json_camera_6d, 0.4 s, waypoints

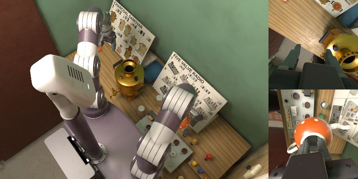R 231 131 1254, 2 48 88, 59 -71 37, 24. L -149 -247 1433, 1 46 89, 90 39 -21, 66. Base. Camera 1483, -2 -47 -88
{"right": {"position": [0.231, 0.131, 1.254], "rotation": [-0.804, -0.514, 0.299, 0.594, -0.712, 0.374], "gripper": 0.024}, "left": {"position": [-0.149, -0.247, 1.433], "rotation": [0.441, -0.799, 0.409, 0.897, 0.386, -0.214], "gripper": 0.066}, "base": [0.000, 0.000, 0.000]}

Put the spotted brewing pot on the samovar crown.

{"right": {"position": [0.156, 0.065, 1.237], "rotation": [-0.999, -0.036, 0.033, 0.047, -0.879, 0.474], "gripper": 0.031}, "left": {"position": [-0.149, -0.247, 1.433], "rotation": [0.441, -0.799, 0.408, 0.897, 0.386, -0.215], "gripper": 0.066}, "base": [0.000, 0.000, 0.000]}
